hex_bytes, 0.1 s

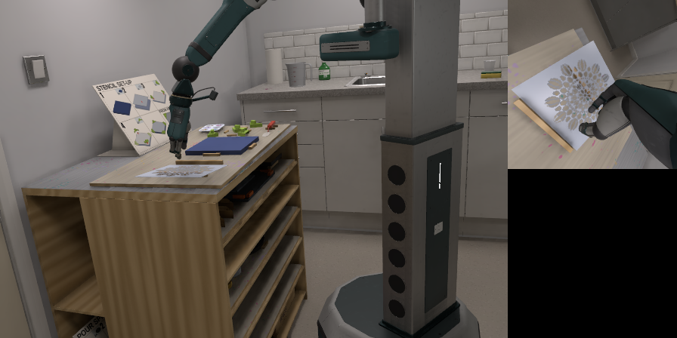R -243 300 1294, -14 84 52, -28 47 -84, 15, tips 15 26 125, 15 67 126, 6 44 74. Base. Camera 1227, -3 28 96, 100 9 0

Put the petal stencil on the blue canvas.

8328368547F17F77E1D92800800800800800800800800800800800800
